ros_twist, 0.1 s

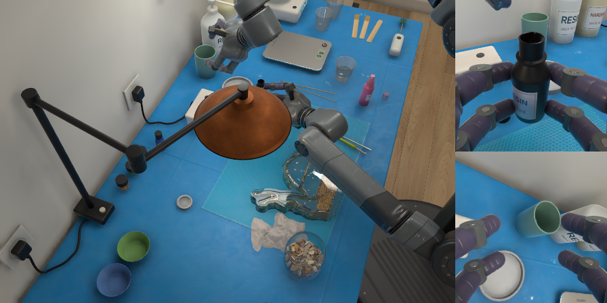R 543 -659 201, 22 -67 -71, -45 -72 53, 61, tips 22 -40 176, 22 40 176, -22 39 176, -22 -39 176. L 461 -511 110, 29 -91 -31, -95 -30 0, 29, tips 22 24 175, 22 -25 176, -22 -25 176, -22 24 176. Camera 886 297 1054, -21 -56 -80, -93 38 -2

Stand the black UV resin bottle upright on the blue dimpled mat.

right_twist: {linear: {x: 0.000, y: 0.000, z: 0.000}, angular: {x: 0.00, y: 0.00, z: 0.00}}
right_gripper: {position: 0.060}
right_thumb: {thumb_x: 0.000, thumb_y: 0.000, thumb_z: 0.000}
right_index: {index_x: 0.000, index_y: 0.000, index_z: 0.000}
right_middle: {middle_x: 0.000, middle_y: 0.000, middle_z: 0.000}
right_ring: {ring_x: 0.000, ring_y: 0.000, ring_z: 0.000}
left_twist: {linear: {x: -0.220, y: 0.010, z: -0.034}, angular: {x: 0.01, y: 0.00, z: -0.21}}
left_gripper: {position: 0.014}
left_thumb: {thumb_x: 0.000, thumb_y: 0.000, thumb_z: 0.000}
left_index: {index_x: 0.000, index_y: 0.000, index_z: 0.000}
left_middle: {middle_x: 0.000, middle_y: 0.000, middle_z: 0.000}
left_ring: {ring_x: 0.000, ring_y: 0.000, ring_z: 0.000}
